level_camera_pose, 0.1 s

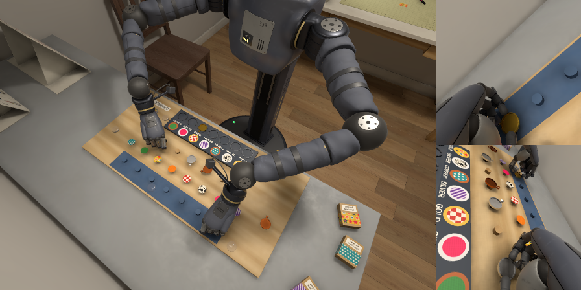R -211 745 494, 0 100 0, 36 0 -93, 17, tips 17 24 107, 17 67 108, 6 44 74, -10 40 66, -21 39 59. L -7 745 192, 1 100 0, 64 0 77, 17, tips 17 -23 106, 17 -67 108, 6 -44 74, -10 -40 66, -22 -39 60. Base. Camera 1582, 0 84 54, 100 -1 0
R447686374500600500536500407017t500500500i500500500m500500500r500500500l500500500 L498686298501600500564500577017t500500500i500500500m500500500r500500500l500500500 B500500500

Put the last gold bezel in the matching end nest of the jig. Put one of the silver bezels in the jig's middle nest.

R447686373500600500536500407001t500503498i500496498m500500497r500500497l500500498 L498686298501600500564500577002t500496499i500505499m500500497r500500497l501500497
